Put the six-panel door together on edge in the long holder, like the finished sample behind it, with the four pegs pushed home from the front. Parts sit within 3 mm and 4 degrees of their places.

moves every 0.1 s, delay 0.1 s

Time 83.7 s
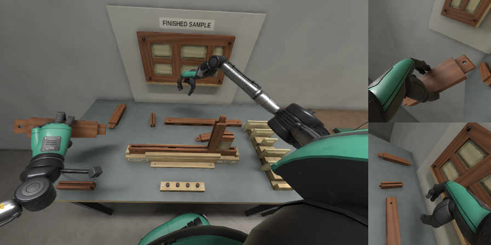C546 R503590390486598510420483558042t515518625i523575625m506575625r490540566l478539560e579562307 L400586314445551566490574434054t516484627i525415626m503415625r490460566l479461560e375547202 E476541

L522493497501513514500
L522493498501513514500
L522494498501513514500
L522495498502513514500
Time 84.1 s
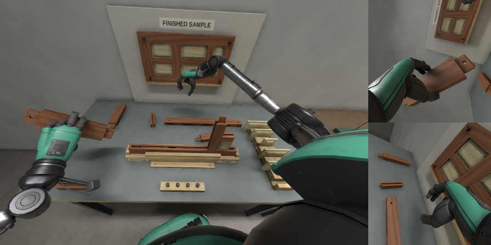C546 R503589390486598510420483558042t515518625i523575625m506575625r490540566l478539560e579562307 L411583313450538578459569441054t516484627i525415626m503415625r490460566l479461560e375546199 E476541

L522496499502512514500
L521497500502512514500e499495503
L522498501502512515500e499496504
L522499502502512515500
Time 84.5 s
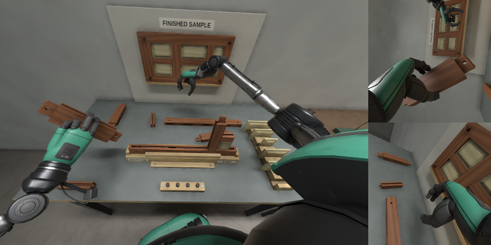C546 R503589390486598510420483558042t515518625i523575625m506575625r490540566l478539560e579562307 L421581313459526588435559452054t516484627i525415626m503415625r490460566l479461560e375545199 E476541

L521501502502511515500
L521501502502511515500
L521501503502511515500
L521501504502511515500
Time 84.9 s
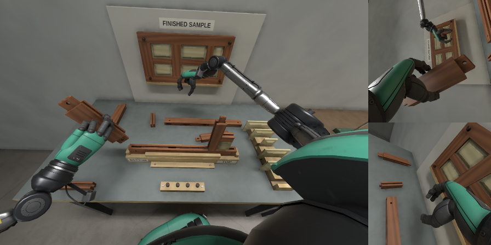C546 R503590390486598510420483558042t515518625i523575625m506575625r490540566l478539560e579562307 L430581314470515594416542467054t516484627i525415626m503415625r490460566l479461560e375545201 E476541

L521502505502511515500
L521503505503511515500
L521504505503511515500e501497516
L520505504502510514500
